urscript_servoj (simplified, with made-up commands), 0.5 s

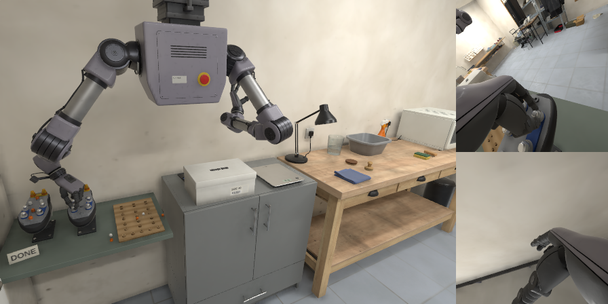R joints -46 18 140 42 64 -152, 237 -423 664, 2 -73 68, 82 40 41, 96, tips 15 -12 123, 26 105 124, 5 106 125, -16 106 122, -40 102 103. L joints -18 39 90 68 -95 -130, 190 436 190, 1 0 -100, 60 80 1, 3, tips 15 -33 124, 21 -58 125, 5 -45 63, -12 -43 56, -28 -40 51. Torso joints 755. Base. Camera -971 302 813, 83 -43 -34, -45 -89 3
right: servoj([-0.8113, 0.3059, 2.4353, 0.7308, 1.1173, -2.6616])
right: rq_move(0)
right: set_thumb([0.015, -0.012, 0.123])
right: set_index([0.026, 0.105, 0.124])
right: set_middle([0.005, 0.106, 0.125])
right: set_ring([-0.016, 0.106, 0.122])
right: set_little([-0.040, 0.102, 0.103])
left: servoj([-0.3160, 0.6735, 1.5726, 1.1791, -1.6565, -2.2757])
left: rq_move(247)
left: set_thumb([0.015, -0.033, 0.124])
left: set_index([0.021, -0.058, 0.125])
left: set_middle([0.005, -0.045, 0.063])
left: set_ring([-0.012, -0.043, 0.056])
left: set_little([-0.028, -0.040, 0.051])
set_torso([0.755])
set_base([0.000, 0.000, 0.0000])

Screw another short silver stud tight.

right: servoj([-0.8117, 0.3112, 2.4351, 0.7337, 1.1201, -2.6641])
left: servoj([-0.2314, 0.4856, 1.5778, 0.7206, -1.9446, -2.7572])
left: rq_move(255)
left: set_thumb([0.016, -0.046, 0.120])
left: set_index([0.020, -0.046, 0.120])
left: set_ring([-0.012, -0.043, 0.055])
left: set_little([-0.027, -0.039, 0.051])
set_base([0.000, 0.000, 0.0001])
